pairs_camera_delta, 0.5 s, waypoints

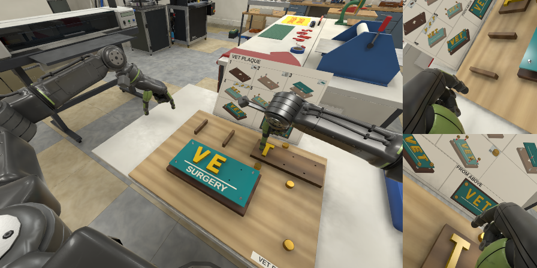R 233 12 588, 0 71 71, 54 -60 60, 61, tips 14 -5 124, 15 99 125, 6 44 74, -10 40 66, -21 40 59. L -159 -96 632, 0 71 70, -93 26 -27, 61, tips 15 5 124, 15 -98 125, 6 -44 74, -10 -40 66, -21 -39 59. Base. Camera 533, 0 -71 -70

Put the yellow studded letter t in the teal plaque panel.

R: position x=+24 y=+14 z=+28 rotation rx=+0.2 ry=+0.1 rz=+0.0 grip=-1 thumb thumb_x=+0 thumb_y=+0 thumb_z=+0 index index_x=+0 index_y=+0 index_z=+0 middle middle_x=+0 middle_y=+0 middle_z=+0 ring ring_x=+0 ring_y=+0 ring_z=-1 little little_x=-1 little_y=+0 little_z=-1 | L: position x=+0 y=+0 z=+0 grip=+1 thumb thumb_x=+0 thumb_y=+0 thumb_z=+0 index index_x=+0 index_y=+0 index_z=+0 middle middle_x=+0 middle_y=+0 middle_z=+0 ring ring_x=+0 ring_y=+0 ring_z=+0 little little_x=+0 little_y=+0 little_z=+0 | base forward=+0 left=+0 turn_left=+0.0
